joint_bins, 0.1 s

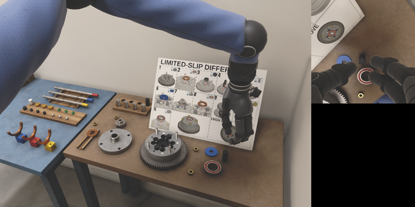R joints 119 29 104 86 62 26 -36, 461 -954 928, 0 0 -100, -99 -13 0, 21, tips 0 -23 177, 15 21 178, -15 21 178. Torso joints 617. Base. Camera -131 -587 1524, 81 -15 -57, -22 -97 -6

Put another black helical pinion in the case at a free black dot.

127 128 129 127 128 128 127 36 128 128 128 128 128 128 128 128 128 128 128 128 128
